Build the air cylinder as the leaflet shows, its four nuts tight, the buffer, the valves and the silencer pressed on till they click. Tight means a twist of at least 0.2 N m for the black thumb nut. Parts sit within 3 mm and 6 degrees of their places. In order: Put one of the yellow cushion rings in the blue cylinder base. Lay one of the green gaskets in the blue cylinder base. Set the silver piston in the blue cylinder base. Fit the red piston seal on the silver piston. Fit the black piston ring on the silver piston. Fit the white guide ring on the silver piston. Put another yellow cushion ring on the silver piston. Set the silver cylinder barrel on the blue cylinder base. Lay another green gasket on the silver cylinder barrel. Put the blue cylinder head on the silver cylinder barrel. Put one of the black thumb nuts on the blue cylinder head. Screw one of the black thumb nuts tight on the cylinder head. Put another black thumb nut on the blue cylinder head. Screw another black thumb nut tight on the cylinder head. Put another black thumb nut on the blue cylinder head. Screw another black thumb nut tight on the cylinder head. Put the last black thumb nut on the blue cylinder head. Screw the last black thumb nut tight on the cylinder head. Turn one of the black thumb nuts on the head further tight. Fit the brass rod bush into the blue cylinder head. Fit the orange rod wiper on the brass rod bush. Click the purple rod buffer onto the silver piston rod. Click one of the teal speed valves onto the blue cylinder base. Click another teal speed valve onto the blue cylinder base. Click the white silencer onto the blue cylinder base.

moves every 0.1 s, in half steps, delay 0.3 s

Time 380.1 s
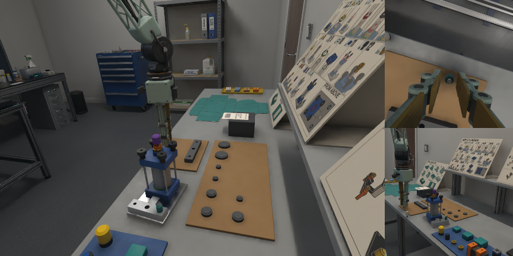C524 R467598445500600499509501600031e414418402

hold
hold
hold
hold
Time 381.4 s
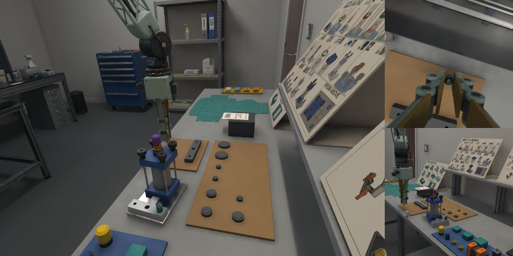C524 R467594445500600500509500600015e412415400

hold
R499482494
R497462484500496500500
R495440459502492499500
R490434434500488500500
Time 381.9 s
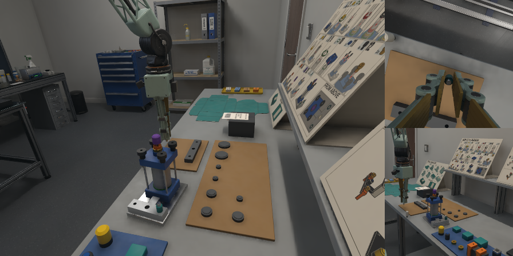C524 R467593445500600500509500600015e411415399

R487428418499486503500
R487426414499484503500
R487426414497484503500
R487424412496484502500
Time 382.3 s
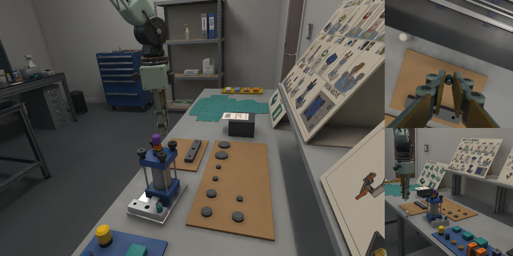C524 R466582437501600501504499600015e406406391

R488426411495482502500
R487430407495482502500
R485438404495484502500
R484446397496484502500
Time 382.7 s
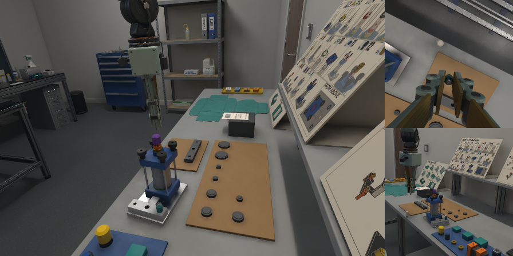C524 R464568422501600502494498600015e397393375

R485458393496482502500
R485470388495482502500
R484478387495484502500
R482482387495484502500
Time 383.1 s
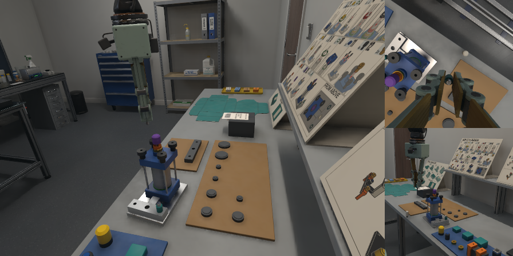C524 R460553400501600502480498598015e387384360

R484486391495484502500
R486494401494486501500
R490520425494490501500
R492548453494494501500
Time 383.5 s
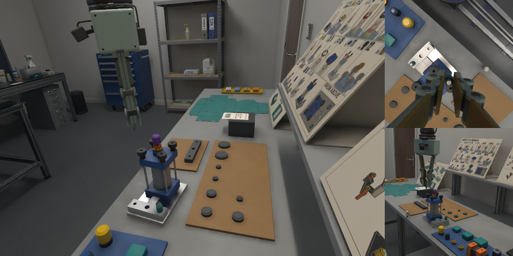C524 R458548379501600502469498595015e380378346

R499584478
R499604494
R502618499
R500616500
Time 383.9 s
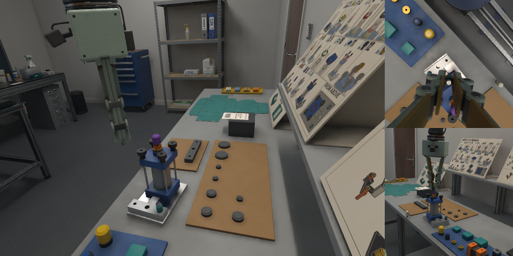C524 R455551360500600502460499592015e380377340

R500608500501500497500
R500598500
R500572500
R500544500
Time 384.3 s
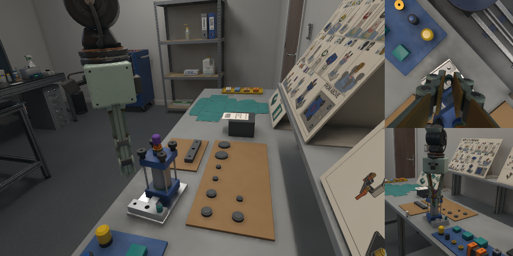C524 R455571360499600499460500592015e399387345

R498518501
hold
hold
hold
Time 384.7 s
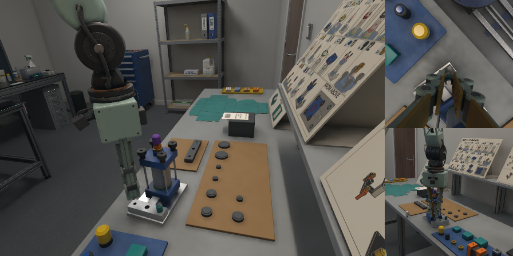C524 R455589360499600500460500592015e412395349

R500510500
R500520500
R502528499
R502528499
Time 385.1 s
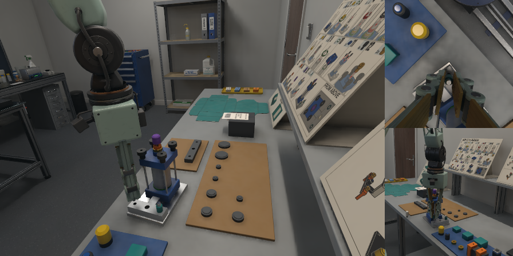C524 R455590360500600500460500592015e413396349

R500526500
R500524500
R500518500
hold
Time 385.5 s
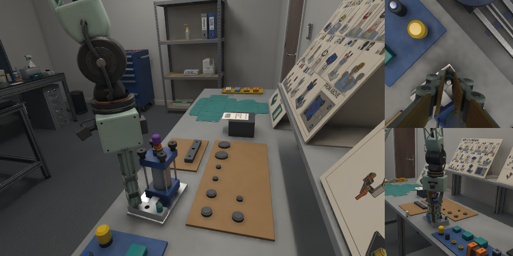C524 R455595360500600500460500592015e417399350

hold
R500510500
R500504500
R500500500
R500498500
R500496500
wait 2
R500498500
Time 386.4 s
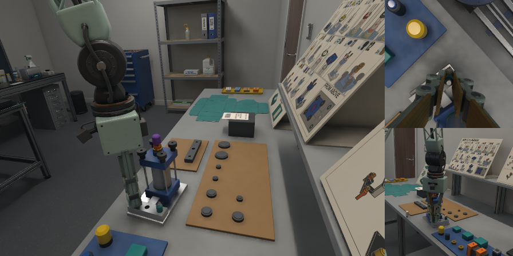C524 R455596360500600500460500592015e418400350

R500500500500500500514
R500500500500500500509
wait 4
R500482500
R500464500
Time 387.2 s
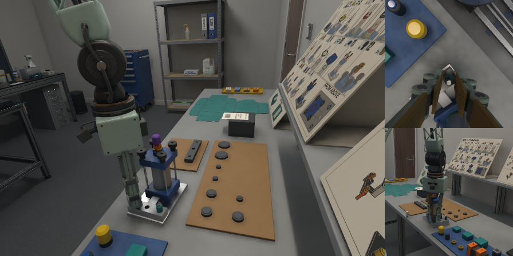C524 R455596360500600500460500592024e418400350

R498446501
R497444508500498500500
R486454528501492502500
R475468551500486500509
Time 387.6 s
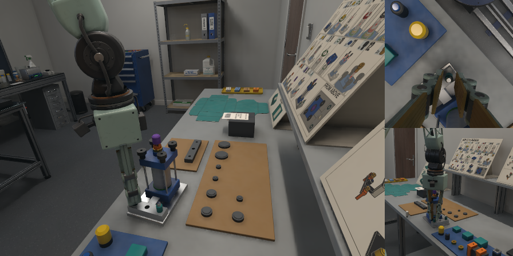C524 R455591360500600500460500592024e415397349

R463480574500478500500
R453480589500474500500
R451482596501472502500
R452484598502472504500
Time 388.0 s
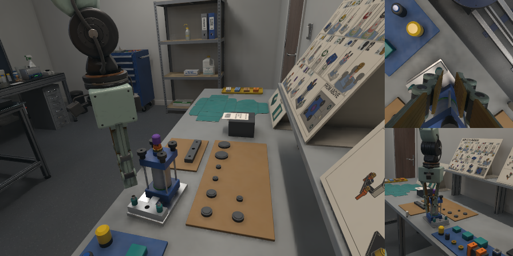C524 R451582367501600500454500589025e405391351

R464488600502472504500
R481494603503470503500
R511502602503470503500
R535510596503472503500
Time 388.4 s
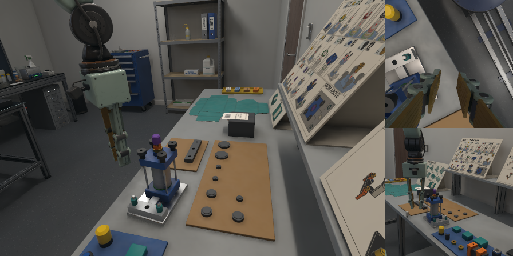C524 R442579384501600499439502579033e395388362

R543516581504476505500
R537520562505480502500
R525524535506488499500
R512526517
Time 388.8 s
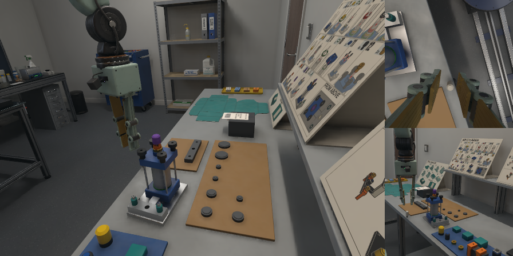C524 R444579407501600498423502563033e394391374

R506518504
hold
R499500498502500499500
hold
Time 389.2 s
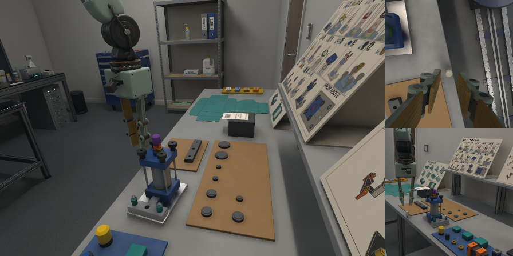C524 R449584413500600499418500558033e400397380

R500502500
R501518502
R501536502
R501556502
